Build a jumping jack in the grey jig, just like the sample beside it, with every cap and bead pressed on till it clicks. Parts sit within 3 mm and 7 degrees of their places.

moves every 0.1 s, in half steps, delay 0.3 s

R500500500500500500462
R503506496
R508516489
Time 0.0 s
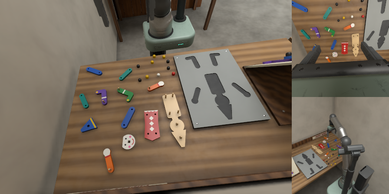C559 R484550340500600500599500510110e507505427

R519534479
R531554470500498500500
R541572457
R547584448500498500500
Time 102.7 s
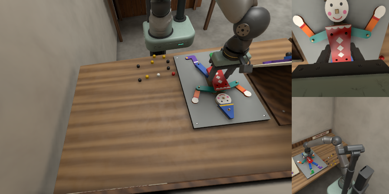C559 R564616339500600501400500490052e513518402

R500514498
R500516500
R500512500
R500512500
R500510500
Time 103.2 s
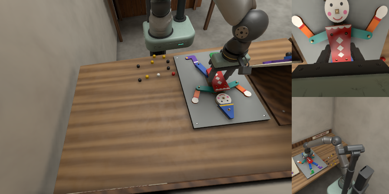C559 R564618339500600501400500490052e513518401

R500506500
hold
hold
R500500500500500500511
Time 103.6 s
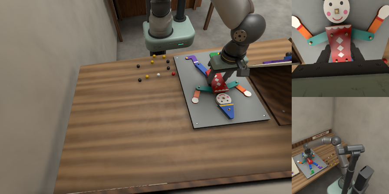C559 R564620338500600501400500490052e513519400

hold
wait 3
R500488500
R496474501
R479464514500504500500
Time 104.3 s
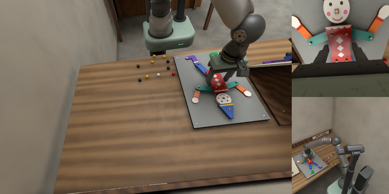C559 R564620338500600500400500490063e513519400

R456458526500508500500
R430464543500514500500
R409478555500520500500
R400490561500522500500
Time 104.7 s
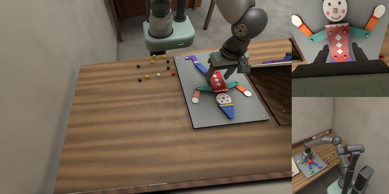C559 R562615340500600500400500492063e512516404

R397496563502522500500
R398502561502522502500
R402510559500520502500
R416520552500518500500
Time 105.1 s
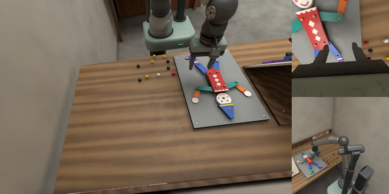C559 R543610351501600500400501505063e507507421

R432528541500514500500
R458530524502508500500
R483526511
R496516501
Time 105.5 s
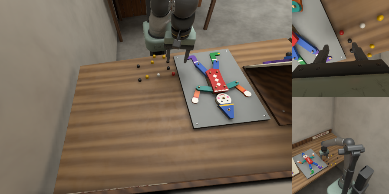C559 R522612364500600500402500521063e507502437

hold
hold
R502508500500500500469
R502518500
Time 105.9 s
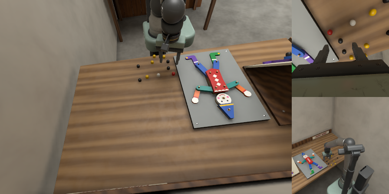C559 R516617367500600501403500524063e506503437

R500530500
R500536500
R500532500
R500526502
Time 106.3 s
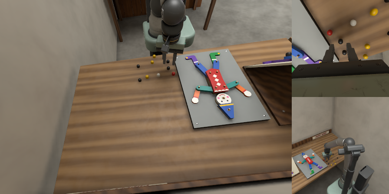C559 R516620367500600501403500525032e505503435

R500518502
R500512500
hold
hold
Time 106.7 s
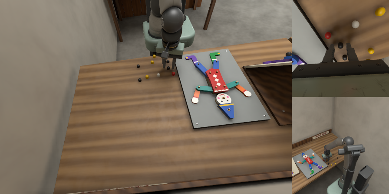C559 R516626367500600501403500524032e503504430

hold
R500500500500500502468
hold
hold
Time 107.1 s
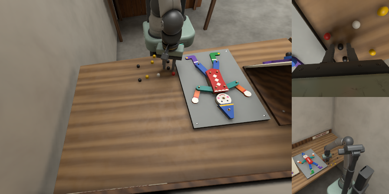C559 R516628367500600501403500524032e503505429

hold
R500494500
R500482500
R506468493
R514452480
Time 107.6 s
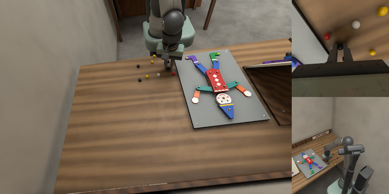C559 R516628367499600500403499524015e503505429

R530450461
R551460439500500498500
R564474419
R569488414
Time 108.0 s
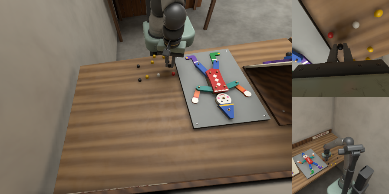C559 R517621365499600500403499524015e504504433

R568498418
R562500425
R552500435
R541500447
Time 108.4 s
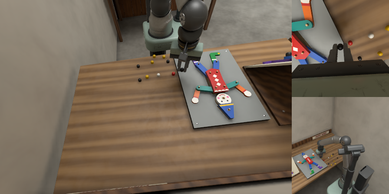C559 R531615349500600501403500524015e504508420

R528502463
R514508482
R505508495
hold
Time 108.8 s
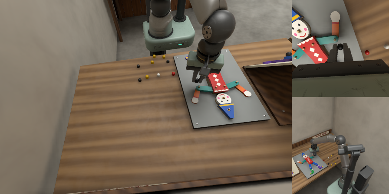C559 R543615335500600501403500524015e506515406

R500500500
hold
hold
R500508500
